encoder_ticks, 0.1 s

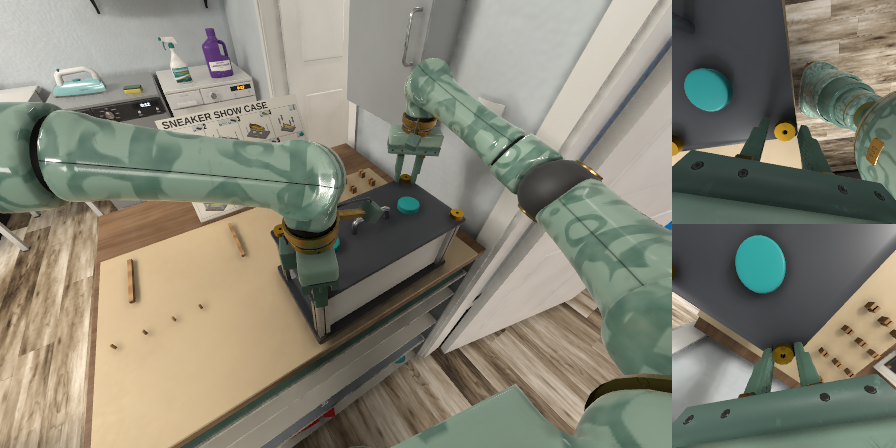R joints 75 40 -50 65 115 -135 -87, 574 -375 1053, 1 1 -100, 44 90 1, 29. L joints 110 -2 -103 99 129 -87 23, 350 -79 1053, -1 -1 -100, -99 17 0, 40. Torso joints 379. Base. Head -20 45. Camera 129 -28 1418, 67 -24 -70, -34 -94 0
2905,2508,1477,2792,3356,513,1054,29,3301,2030,871,3170,3516,1053,2305,40,379,0,0,2048,1819,2556

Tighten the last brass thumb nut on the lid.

2912,2513,1463,2795,3361,522,1121,0,3277,2033,893,3168,3509,1019,2193,0,379,0,0,2048,1820,2556
